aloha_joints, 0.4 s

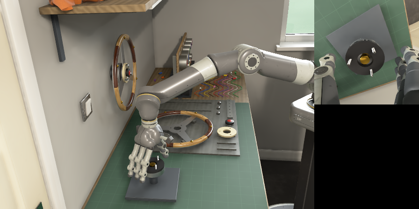R joints 25 63 6 48 -28 80 -59, 755 -282 110, 3 0 -100, 96 28 3, 152, tips 0 -91 177, 30 91 178, 0 85 180, -30 91 178. Torso joints 812. Base. Camera 1325 634 879, -50 -75 -43, -81 58 -6
[0.433, 1.098, 0.104, 0.838, -0.485, 1.403, -1.035, 1.00, 0.000, -0.091, 0.177, 0.030, 0.091, 0.178, 0.000, 0.085, 0.180, -0.030, 0.091, 0.178, 0.812, 0.000, 0.000, 0.000]

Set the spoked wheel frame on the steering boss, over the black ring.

[0.433, 1.073, 0.101, 0.837, -0.492, 1.434, -1.053, 0.89, 0.000, -0.080, 0.175, 0.030, 0.079, 0.178, 0.000, 0.078, 0.178, -0.030, 0.078, 0.178, 0.812, 0.000, 0.000, 0.000]
